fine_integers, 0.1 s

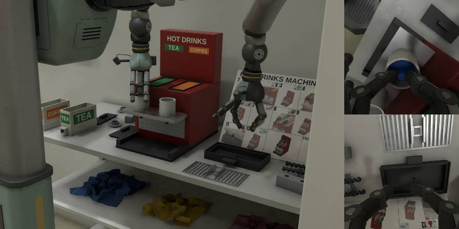R 524 -320 148, -2 3 -100, -6 100 4, 25, tips 0 -22 145, 23 103 129, 0 21 146, -23 103 129. L 469 67 201, 1 -1 -100, 82 57 0, 6, tips 0 13 144, 23 -79 144, 0 -11 146, -23 -83 143. Base. Camera -630 -861 576, 77 56 -30, 59 -81 2
52400,-31991,14800,988,-31245,-549,2510,0,-2223,14485,2303,10252,12917,0,2057,14650,-2303,10251,12917,46918,6659,20127,14559,27728,-74,617,0,1272,14412,2303,-7879,14443,0,-1114,14589,-2303,-8315,14325,0,0,0

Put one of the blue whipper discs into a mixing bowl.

52406,-31973,14805,988,-31246,-528,2478,0,-2232,14488,2303,10256,12911,0,2066,14603,-2303,10256,12912,46936,6663,20251,14561,27731,-72,658,0,1367,14409,2303,-7842,14460,0,-1202,14581,-2303,-8279,14344,25,6,0
